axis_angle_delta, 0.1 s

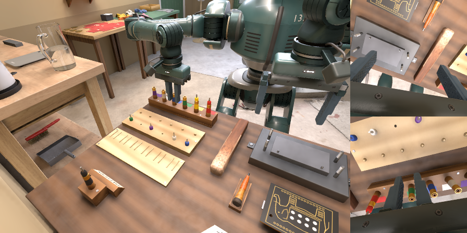R 361 -281 106, -1 1 -100, -22 -98 0, 20. L 479 42 201, 0 0 -100, 0 -100 0, 110. Base. Camera 870 -54 455, -72 -32 -61, -37 93 -5

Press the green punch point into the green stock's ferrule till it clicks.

right position: 1.7 -4.6 -1.0; rotation: -0.56 -0.83 -0.02 0.2
left position: 0.0 0.0 -0.1
